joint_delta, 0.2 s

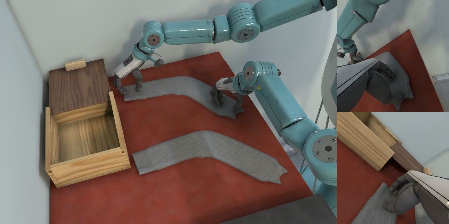R joints 69 16 -14 37 22 -58 -4, 729 -332 836, 0 0 -100, 100 -1 0, 30, tips 15 24 124, 21 69 125, 4 69 125. L joints 73 -1 -86 88 44 -62 34, 432 -169 836, 0 0 -100, -53 85 0, 42, tips 15 -18 124, 21 -75 125, 4 -76 125. Torso joints 259. Base. Camera 696 521 1575, -7 -69 -72, -98 19 -9

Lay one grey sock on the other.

R502497500481501513495501t500501500i500501500m500501500 L495497497490498505496501t500500500i500500500m500500500 B500500500
